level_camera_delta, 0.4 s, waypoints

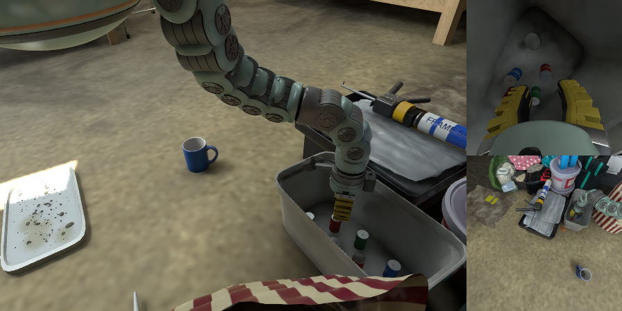R 217 554 482, 1 100 0, 30 0 95, 42. Camera 658, -5 62 78, 100 8 0

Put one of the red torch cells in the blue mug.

R496543506499500501499
